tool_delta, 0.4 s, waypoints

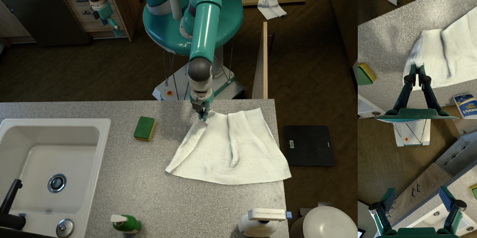R -395 743 876, 0 100 0, 65 0 -76, 96. L -36 853 489, -3 99 -11, 91 -2 -42, 5. Camera 1821, -13 86 49, 99 15 0

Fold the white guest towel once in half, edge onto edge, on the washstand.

R500500500 L513457486505504533502
